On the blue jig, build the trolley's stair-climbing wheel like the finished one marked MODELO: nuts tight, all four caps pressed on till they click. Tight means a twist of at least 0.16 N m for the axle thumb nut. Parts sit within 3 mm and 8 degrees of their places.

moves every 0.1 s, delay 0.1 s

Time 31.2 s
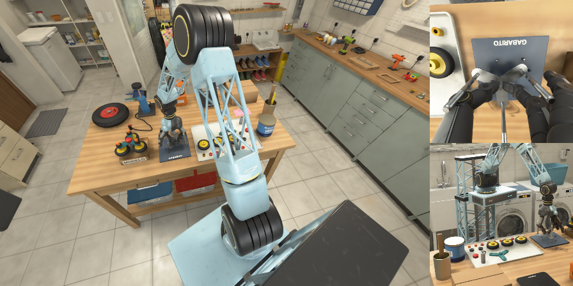C550 R440690416500600500401500484005t500483675i530595676m500512678r470599675e491535359

R495503497
hold
hold
hold
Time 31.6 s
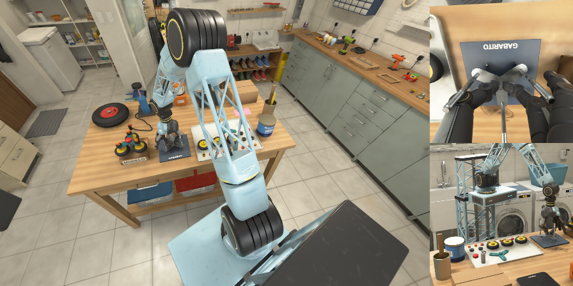C550 R437692415500600500401500484005t500483675i530595676m500512678r470599675e490535359

hold
hold
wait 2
R499503500498504500500
R498507501497506501500
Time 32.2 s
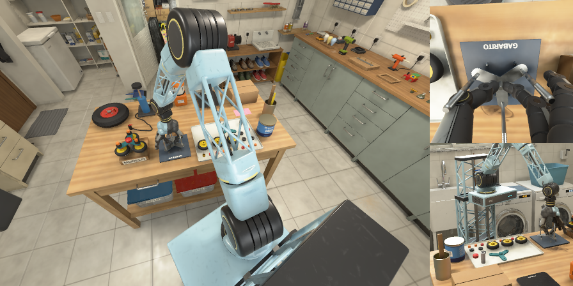C550 R437692415500600499401500486005t500483675i530595676m500512678r470599675e490536360

R498509501498504501500
R500509500
R500508499
R500507500
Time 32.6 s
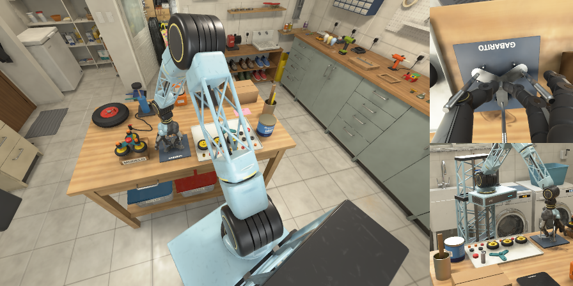C550 R437696415499600497401499490005t500483675i530595676m500512678r470599675e489539363

R501504500
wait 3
R500500500t500510496m500484493
Rt500501500m500499500
R500499500t500499500m500501500
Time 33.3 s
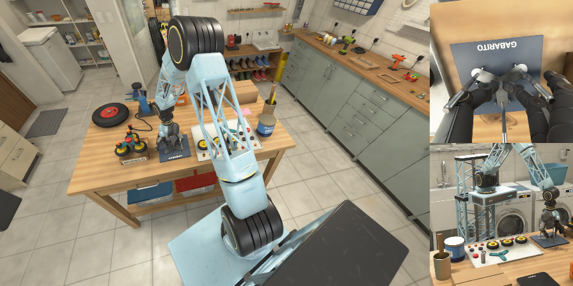C550 R437698415499600497401499490007t500482676i530595676m500513678r470599675e489540364

hold
Rt500499499m500500499
Rm500500499
Rt500496500i500502499m500505500r500502499
Rt500491500i500515492m500511500r500514492
Ri500520489m500509500r500516490
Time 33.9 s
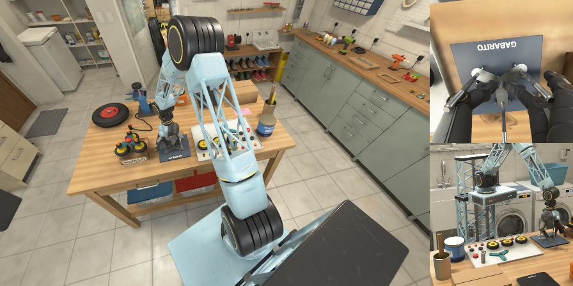C550 R437698415499600497401499490018t500477676i530599674m500519678r470603673e489540364

Rt500496500i500520488m500505500r500513491
Rt500500501i500516489r500510492
Rt500501500i500510492r500511491
Ri500506495
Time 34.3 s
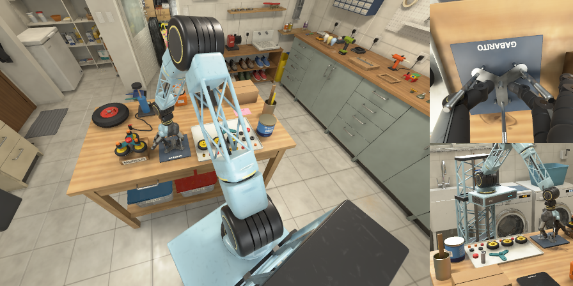C550 R437698415499600497401499490026t500474676i530621660m500524678r470619662e489540364

Ri500503497r500506495
R500494500
R500484500i500501499
R500471499501500499500
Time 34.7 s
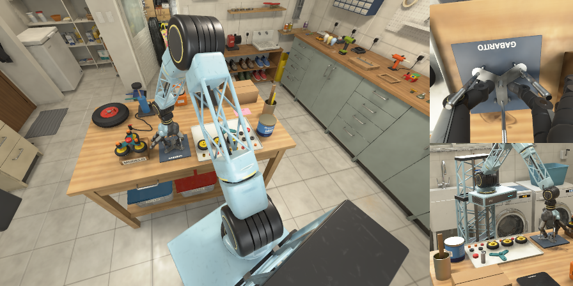C550 R437695415499600497401499490026t500474676i530624657m500524678r470624657e490538362

R500459499
R501452499501500500500
R503450500501501500500
R514459496501504499500
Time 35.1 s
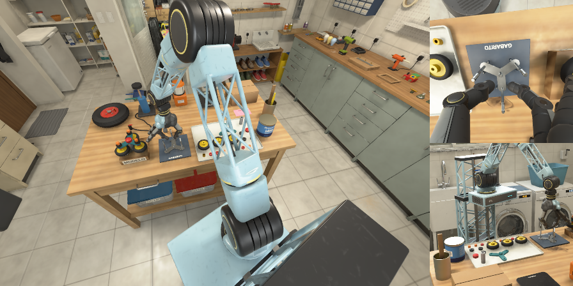C550 R437675415499600499400499490026t500474676i530625657m500524678r470625657e495528352

R531474489501509499500
R544487485500512500500
R548494484499513500500
R548499485499513500500
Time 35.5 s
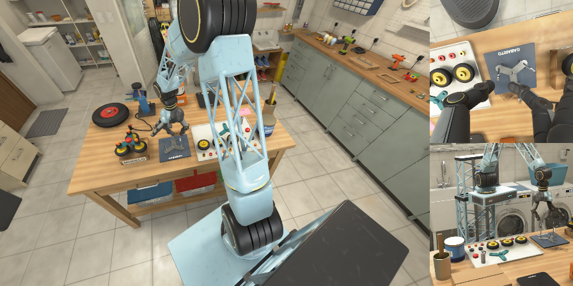C550 R454667409499600500400499506026t500474676i530625657m500524678r470625657e504519341

R548502484499513499500
R547505484500513499500
R543511486500512499500
R537518488500510500500
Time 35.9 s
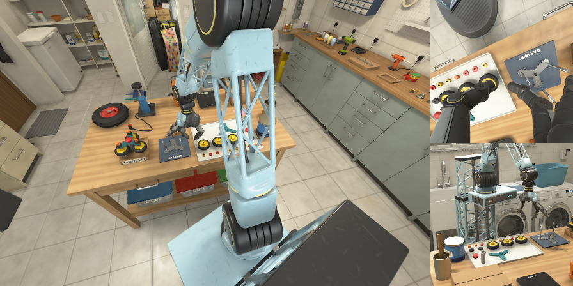C550 R474670403500600501403500525026t500474676i530625657m500524678r470625657e511514334

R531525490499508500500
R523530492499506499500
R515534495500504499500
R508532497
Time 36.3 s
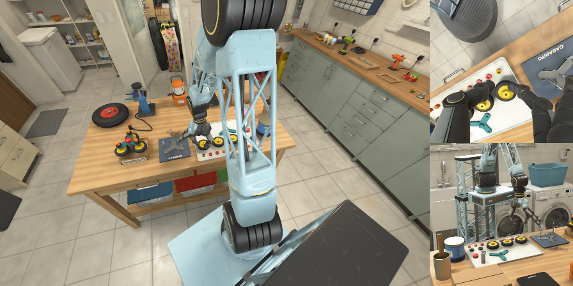C550 R484683399500600500406500535026t500474676i530625657m500524678r470625657e511517340

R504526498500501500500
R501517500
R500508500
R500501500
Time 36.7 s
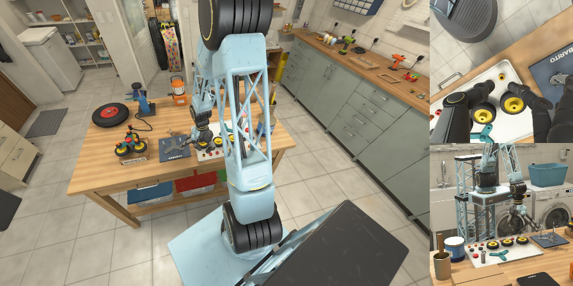C550 R486691398500600500407500536026t500474676i530625657m500524678r470625657e510521346

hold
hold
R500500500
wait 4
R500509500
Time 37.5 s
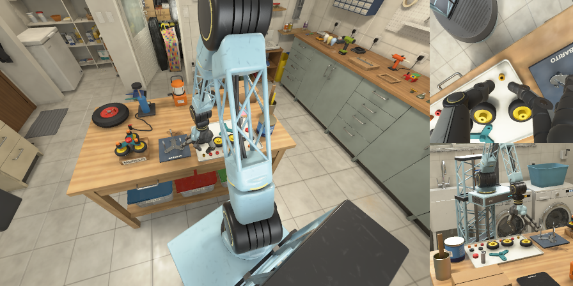C550 R485691398500600500407500536026t500474676i530625657m500524678r470625657e510521346

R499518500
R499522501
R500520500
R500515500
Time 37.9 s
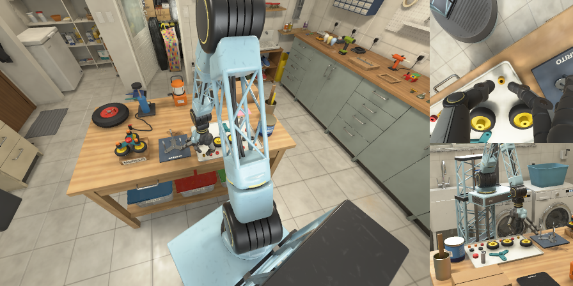C550 R485698399500600500407500536026t500474676i530625657m500524678r470625657e507526353

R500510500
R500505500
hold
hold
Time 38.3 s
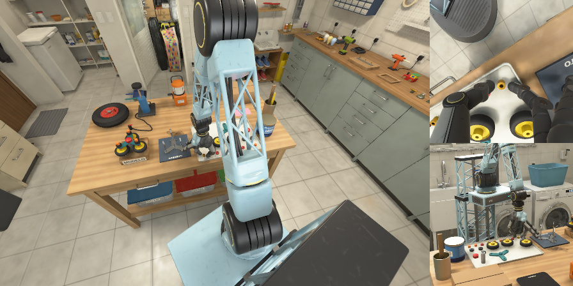C550 R485701399500600500407500535026t500474675i530625657m500524678r470625657e506527355

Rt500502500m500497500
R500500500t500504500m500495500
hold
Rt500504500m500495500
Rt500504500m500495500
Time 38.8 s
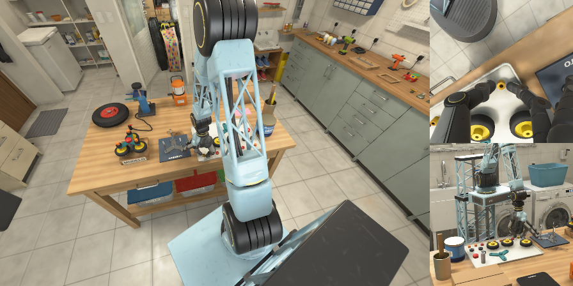C550 R485701399500600500407500535018t500477675i530625657m500519678r470625657e506527355

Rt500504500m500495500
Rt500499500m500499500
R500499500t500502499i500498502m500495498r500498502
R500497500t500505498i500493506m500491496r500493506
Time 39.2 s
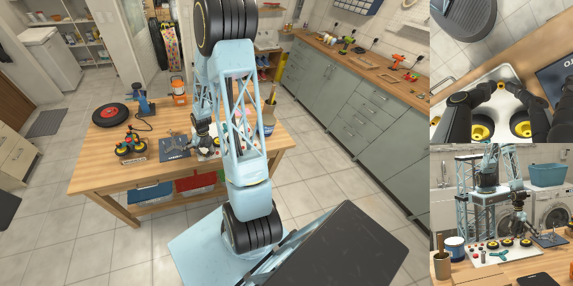C550 R485701399500600500407500536015t500479676i530625657m500517678r470625657e506527355

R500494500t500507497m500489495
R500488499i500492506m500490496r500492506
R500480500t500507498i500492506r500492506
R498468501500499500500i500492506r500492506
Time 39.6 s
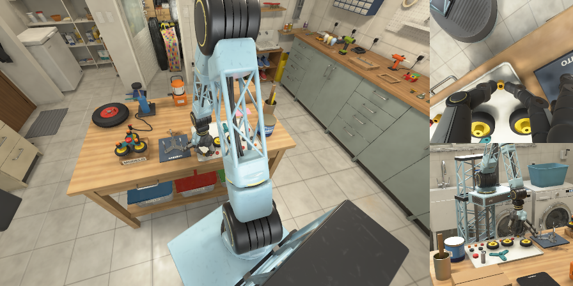C550 R485697398500600500407500536012t500480675i530616664m500515677r470616664e508524350

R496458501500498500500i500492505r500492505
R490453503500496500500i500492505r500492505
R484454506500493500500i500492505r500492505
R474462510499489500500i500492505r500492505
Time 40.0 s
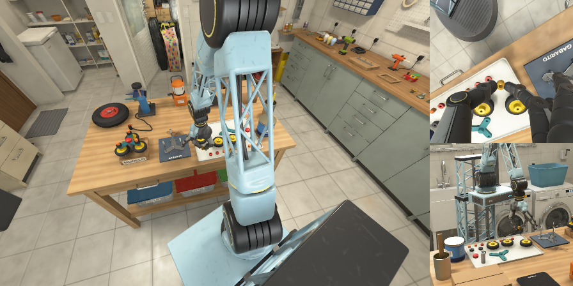C550 R482679400500600501405500531012t500480675i530606670m500515677r470606671e512515337

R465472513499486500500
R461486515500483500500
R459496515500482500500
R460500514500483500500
